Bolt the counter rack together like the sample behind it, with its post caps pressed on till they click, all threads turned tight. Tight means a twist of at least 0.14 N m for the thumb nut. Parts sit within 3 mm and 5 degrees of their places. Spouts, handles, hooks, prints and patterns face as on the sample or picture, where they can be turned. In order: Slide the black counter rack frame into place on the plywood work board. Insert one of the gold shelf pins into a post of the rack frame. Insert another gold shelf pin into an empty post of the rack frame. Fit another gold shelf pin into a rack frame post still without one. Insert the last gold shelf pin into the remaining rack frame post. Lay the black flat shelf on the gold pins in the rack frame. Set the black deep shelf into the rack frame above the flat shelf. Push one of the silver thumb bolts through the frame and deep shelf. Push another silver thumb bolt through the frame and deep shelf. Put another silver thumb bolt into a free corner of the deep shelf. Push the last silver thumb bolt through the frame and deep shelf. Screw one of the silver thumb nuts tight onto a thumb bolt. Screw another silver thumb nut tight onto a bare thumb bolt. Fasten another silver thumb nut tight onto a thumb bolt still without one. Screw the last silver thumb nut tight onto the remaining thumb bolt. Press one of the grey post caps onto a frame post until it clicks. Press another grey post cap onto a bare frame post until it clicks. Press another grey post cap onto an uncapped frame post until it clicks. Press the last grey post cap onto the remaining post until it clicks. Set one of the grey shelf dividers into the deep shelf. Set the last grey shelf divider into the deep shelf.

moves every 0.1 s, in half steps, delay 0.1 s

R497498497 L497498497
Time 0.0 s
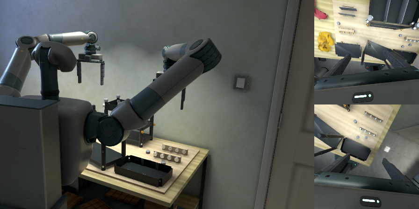C515 R517591579500600499599500483128e542518498 L404580648500600500599500483128e337528597

R497496497 L497496497
R497488497e500490506 L497490497e505494503
R497478500e498480507 L497480497e503484503
R497468500e498470507 L497470497e503474503
R496460498e498462507 L496460498e504466504
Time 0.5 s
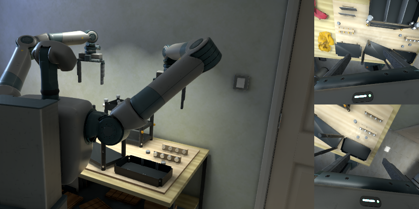C515 R517590579500600499599500483128e542517497 L404578648500600500599500483128e337526597

R497450497e500454506 L497450500e505458503
R497440497e497446505 L497442500e507450502
R499436499e497444505 L497436497e508448500
R499438499e497446505 L497438497e507450502
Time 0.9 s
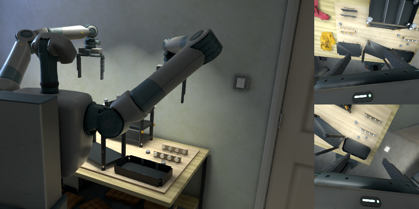C515 R517580579500600499599500483128e542506497 L404569648500600500599500483128e337516596

R497442497e498448507 L497442497e505452503
R496446498e498448507 L497448497e505452503
R496448498e498448507 L497448497e504452502
R497450497e498450507 L497450497e504452502
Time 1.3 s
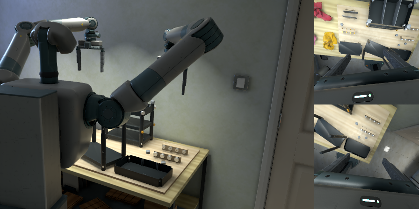C515 R517571579500600499599500483128e542499497 L404560648500600500599500483128e337509596

R497448497e500450506 L497448497e505454503
R497448497e501450507 L497450497e504454504
R497446497e501448507 L497448497e504452504
R497446497e498446507 L496446498e504450502
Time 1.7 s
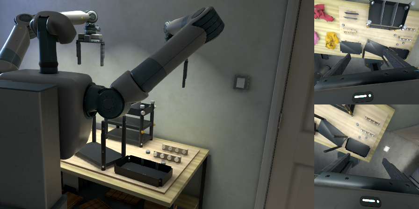C515 R517562579500600499599500483128e542490497 L404551648500600500599500483128e337500596

R496446498e498448507 L496446498e504452502
R496448498e498450507 L496448498e504454502
R496450498e500452508 L497452497e504456504
R499448499e498450507 L497450497e505454503
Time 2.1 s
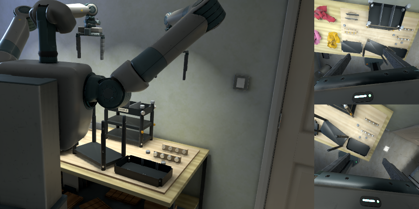C515 R517553579500600499599500483128e542481497 L404542648500600500599500483128e337491596

R499450499e500450506 L497450497e505454503
R497448497e500450506 L496448498e505454503
R497448497e500450506 L496448498e505454503
R496446498e498450507 L496448498e505454503
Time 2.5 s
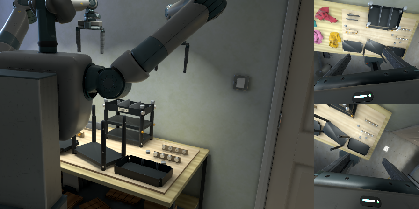C515 R517545579500600499599500483128e542472497 L404533648500600500599500483128e337482596

R496448498e498450507 L497448497e505454503
R496450498e500450508 L497450497e505454503
R497448497e498450507 L497448497e505454503
R497448497e500450506 L497450497e505454503
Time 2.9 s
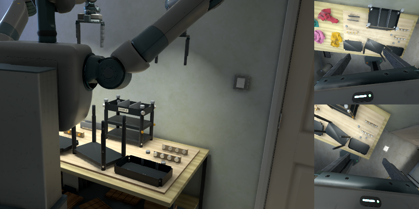C515 R517536579500600499599500483128e542464497 L404524648500600500599500483128e337473596

R497450497e500450506 L497450497e504454504
R497450497e501450507 L497450497e504452504
R497452497e502450509 L496452498e501454504
R496458498e502452509 L496460498e501456504
